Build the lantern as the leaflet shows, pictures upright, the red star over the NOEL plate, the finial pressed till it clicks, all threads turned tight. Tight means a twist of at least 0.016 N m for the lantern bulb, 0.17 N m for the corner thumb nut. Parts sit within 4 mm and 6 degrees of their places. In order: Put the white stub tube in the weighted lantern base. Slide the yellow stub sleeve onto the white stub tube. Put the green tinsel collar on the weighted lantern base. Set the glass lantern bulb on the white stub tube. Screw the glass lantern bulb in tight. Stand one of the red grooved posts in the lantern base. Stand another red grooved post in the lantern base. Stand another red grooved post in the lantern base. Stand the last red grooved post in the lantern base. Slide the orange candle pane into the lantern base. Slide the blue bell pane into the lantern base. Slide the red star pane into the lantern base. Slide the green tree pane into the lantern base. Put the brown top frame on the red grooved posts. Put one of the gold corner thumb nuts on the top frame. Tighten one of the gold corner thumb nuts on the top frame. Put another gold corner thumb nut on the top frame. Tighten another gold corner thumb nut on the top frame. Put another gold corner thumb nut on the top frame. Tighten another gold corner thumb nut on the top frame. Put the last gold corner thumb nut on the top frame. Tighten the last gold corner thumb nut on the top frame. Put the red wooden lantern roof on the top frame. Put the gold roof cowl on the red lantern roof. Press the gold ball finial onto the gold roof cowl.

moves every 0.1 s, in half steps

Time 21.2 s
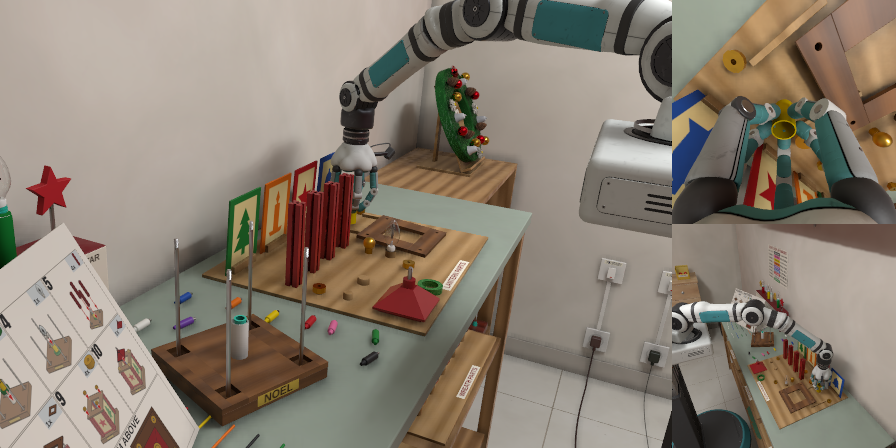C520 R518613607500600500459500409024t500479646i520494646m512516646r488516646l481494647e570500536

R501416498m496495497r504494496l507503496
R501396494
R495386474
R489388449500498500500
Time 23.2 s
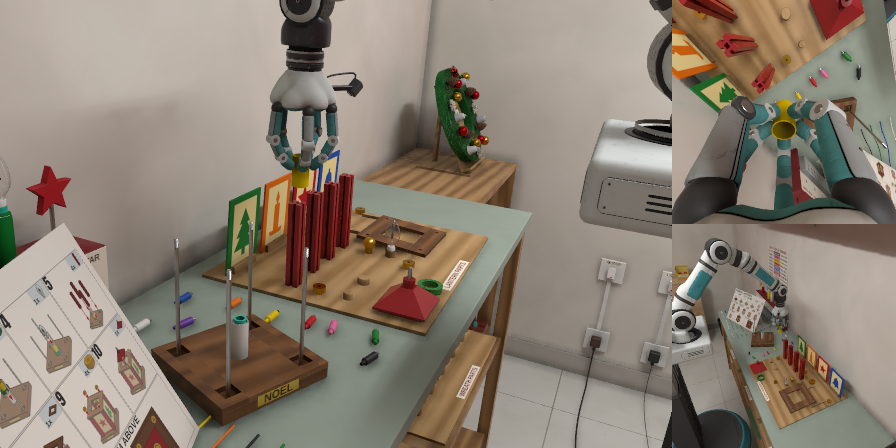C520 R490564506501600501461501408024t500479646i519494646m512516646r488516646l481494647e570442483

R471480377
R470476379
R470478379
R472486380
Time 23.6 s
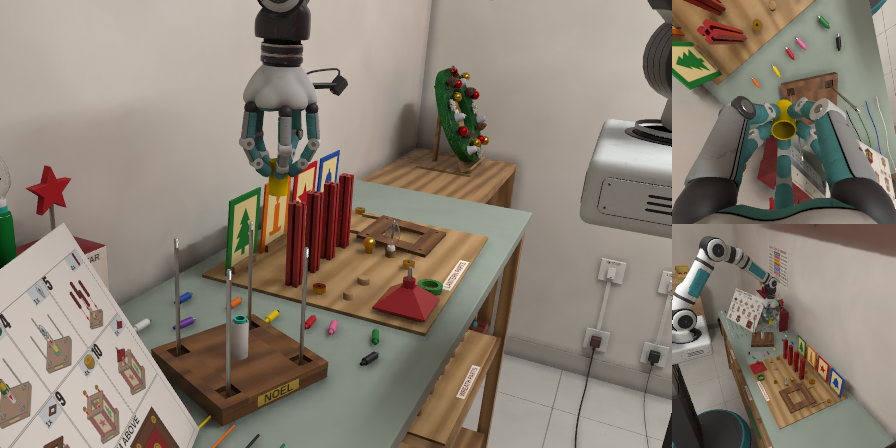C520 R483560479500600501461501408024t500479646i519494646m512516646r488516646l481494647e568441472

R473512386
R474542393
R477574407497498501500
R482592421
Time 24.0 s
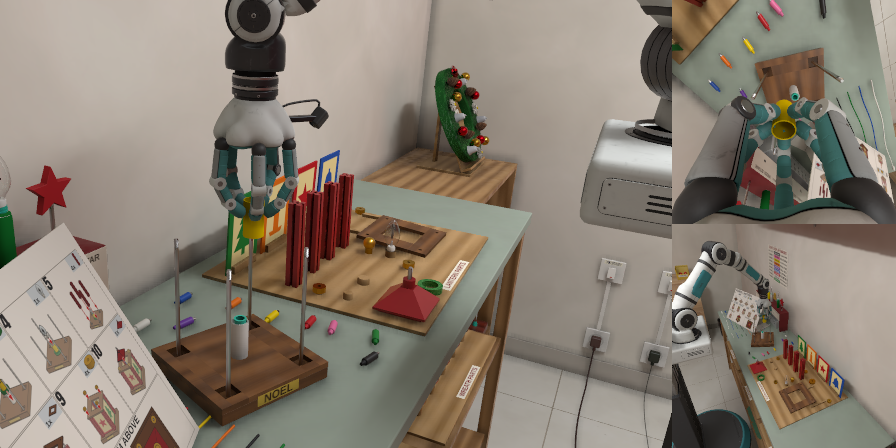C520 R477571457501600500462501408024t500479646i519494646m512516646r488516646l481494647e561447463

R487600441
R492600455
R496582476i492501496m497495498r504495497
R501560494
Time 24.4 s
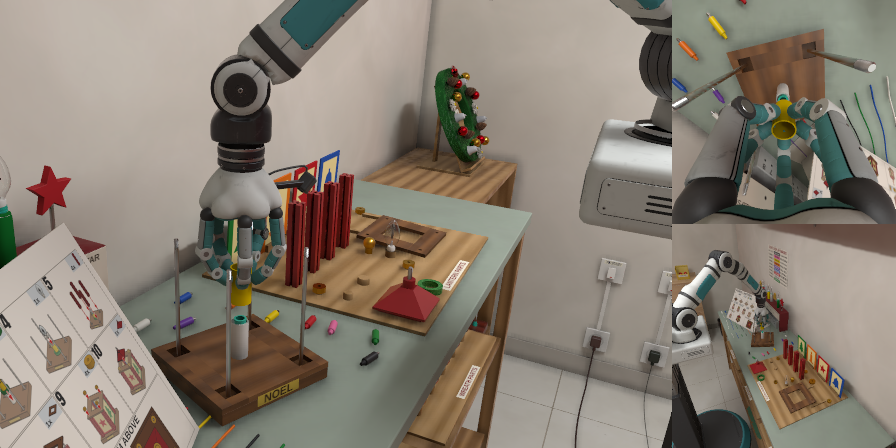C520 R474591449501600500462500408025t500479646i519493646m512516646r488516646l481494646e551459458

R503530502
hold
hold
hold
hold
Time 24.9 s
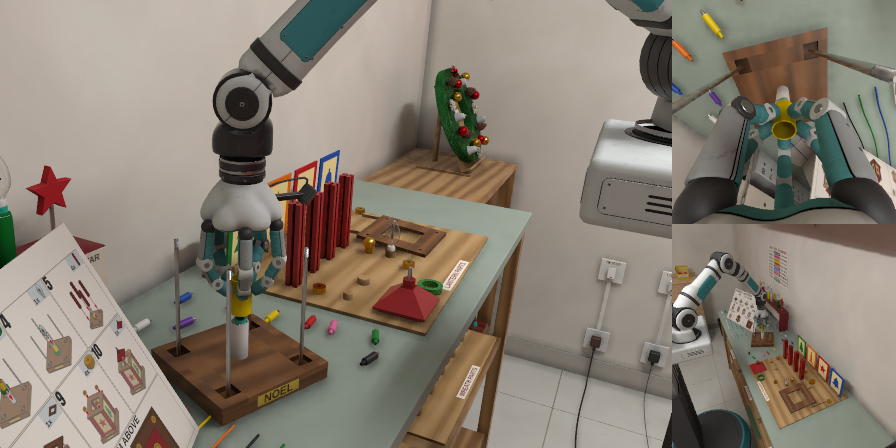C520 R475593449500600500462500408025t500479646i520493646m512516646r489516646l481494646e549461458

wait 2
R504498505
hold
Ri492503496m496495497r503494497
hold
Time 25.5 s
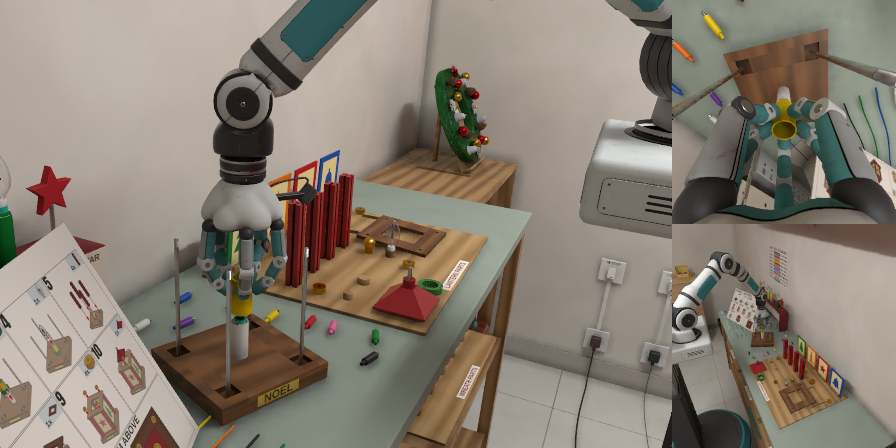C520 R475593450500600500462500408025t500479646i520493646m512516646r489516646l481494646e549461458

hold
hold
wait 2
R500508500
R500518500
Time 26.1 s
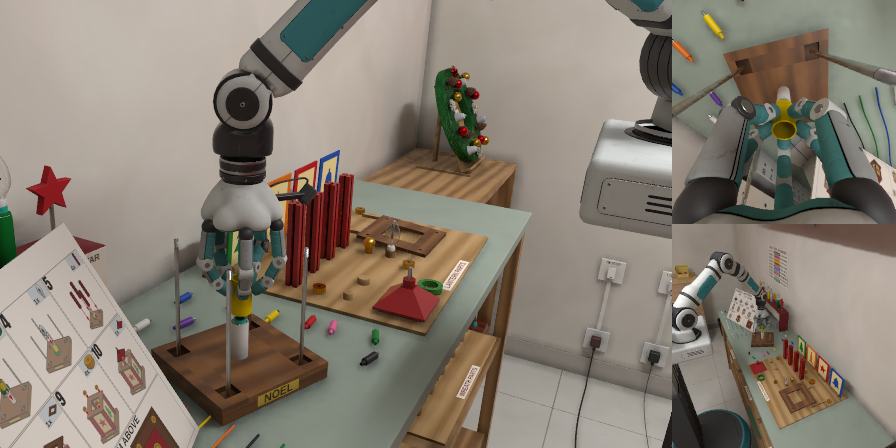C520 R475594450500600500462500408024t500479646i520494646m512516646r488516646l481494646e549462458

R503518499
R503508499
R502506501
R502508501
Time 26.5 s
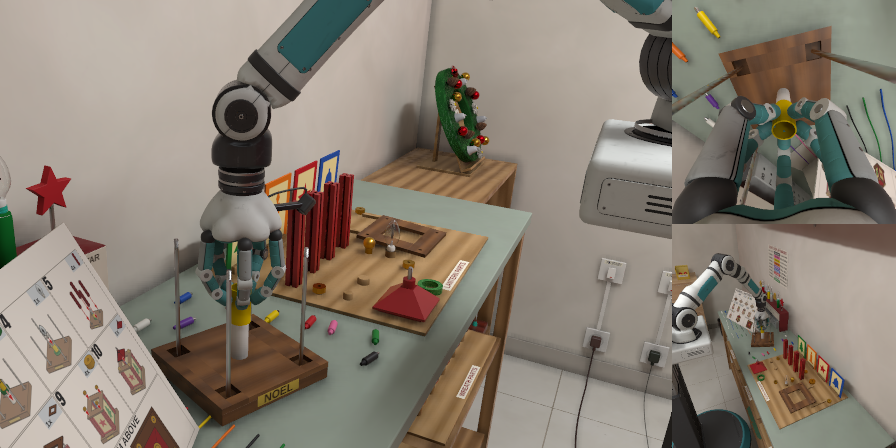C520 R475597449500600500462500408024t500479646i520494646m512516646r488516646l481494646e548464457

hold
hold
hold
hold
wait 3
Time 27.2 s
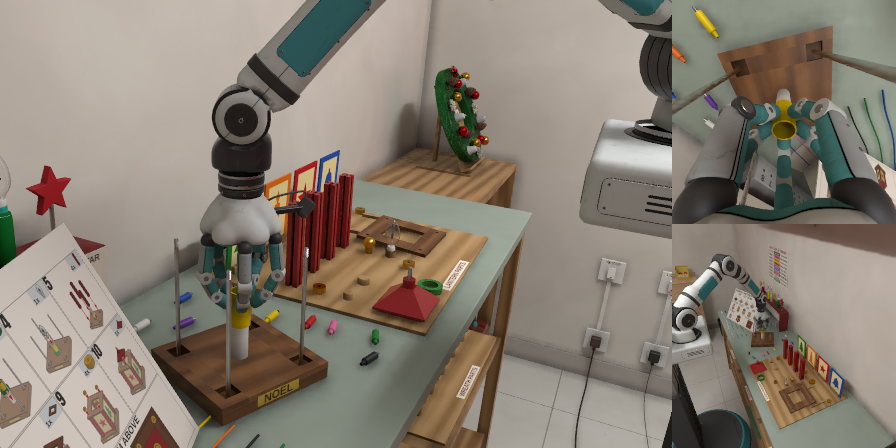C520 R475598449500600500462500408024t500479646i520494646m512516646r488516646l481494646e547464457

R503520502
R503544502
R503550502
R503542499
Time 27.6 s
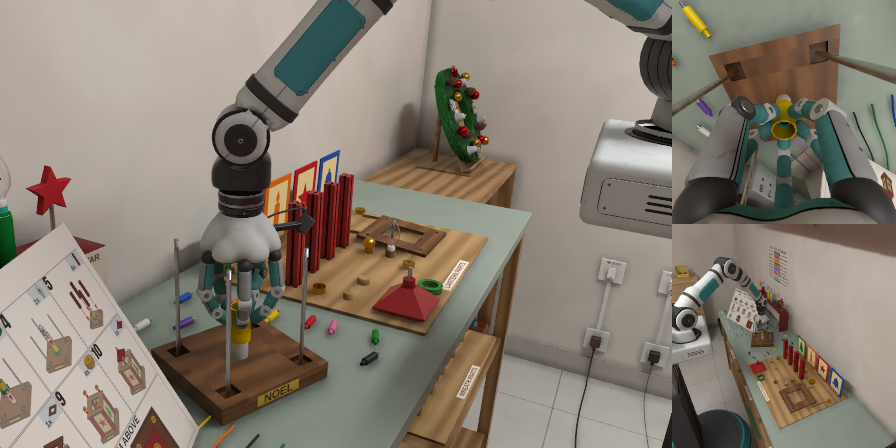C520 R475606450500600500462500408024t500479646i520494646m512516646r488516646l481494646e545469457

R504532500
R503522502
R502510501
R502502501
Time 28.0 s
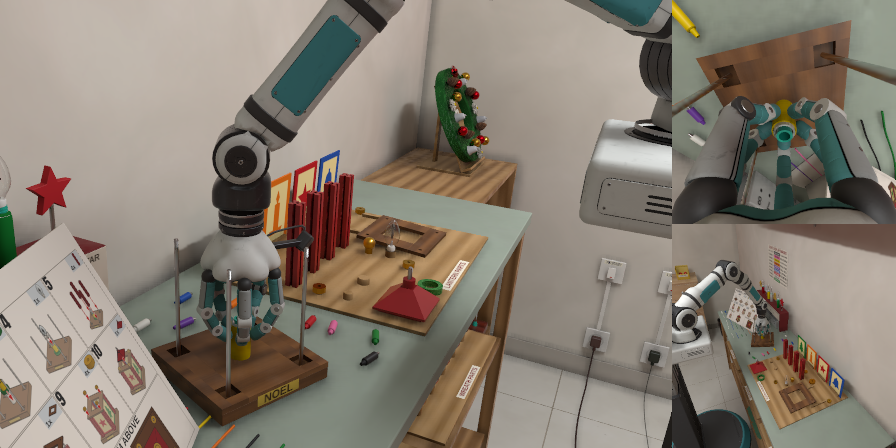C520 R475611450500600500462500408024t500479646i520494646m512516646r488516646l481494646e543472457

hold
hold
Ri491501496m495495497r503495498l507502497
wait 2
Rt500502499i496501498m498497499r502497499l504501498
Rt500501500i500501500m501500500r500500499l501500500
Rt500499500i501500500r500501500l499500500
Rm500501500r499501500
Rt500499500i501499500m500501500l499500500
Rt500498500i501499500m501501500r499501500l499500500
Rt500494500i505498500m503504500r497504500l495498500
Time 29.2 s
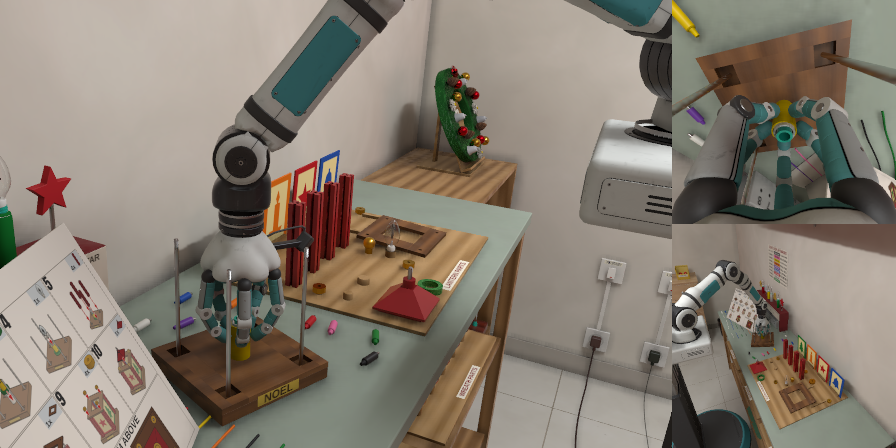C520 R475611450500600500462500408028t500478646i521493647m513518647r487518647l480493647e543473457

R502494501t500491500i508497500m506508500r495507500l490497500
R503470499t500489501i511497500m507510500r493509500l488496500
R503440499t500489500i511497500m507510500r493510500l488496500
R502404501t500493500r495507500
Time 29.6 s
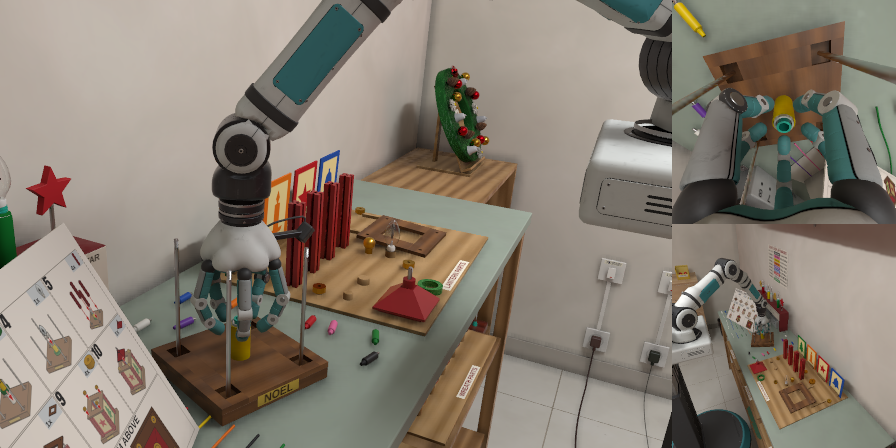C520 R475605449500600500462500408051t500466647i531490646m519527647r481526647l469490647e545468457

R505380503501500498500
R513370510i502499500
R527376521
R551402547500502500500
